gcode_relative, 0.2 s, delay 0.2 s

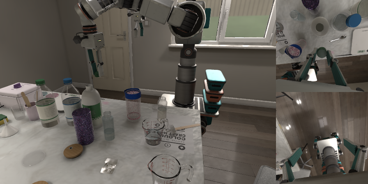R 418 25 361, 0 0 -100, 0 -100 0, 144. L 435 667 255, -1 -9 -100, 94 -34 2, 35. Camera 12 1348 473, 28 -88 -39, -95 -30 -2

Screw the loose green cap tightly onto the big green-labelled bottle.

T1 G91 G1 X0.0 Y0.1 Z0.0 A0.0 B0.0 C0.0 S144.0
T2 G91 G1 X2.0 Y18.5 Z-0.4 A2.3 B-0.7 C4.8 S0.0
